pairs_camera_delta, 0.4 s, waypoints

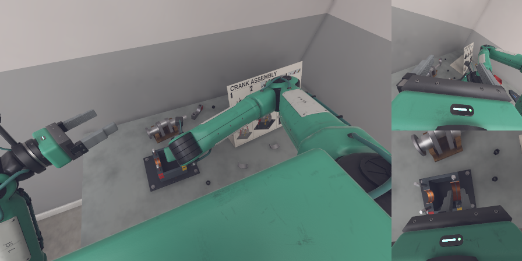R -64 81 633, -17 15 97, 93 -29 21, 20. L -237 -24 395, 64 -55 54, 76 32 -57, 110. Base. Head -22 54. Camera 684, 0 -59 -81

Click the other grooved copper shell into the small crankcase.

R: position x=+0 y=+18 z=+23 grip=-7 | L: position x=-1 y=+0 z=+0 | base forward=+0 left=+0 turn_left=+0.0 | head pan=-0.1 tilt=+0.0
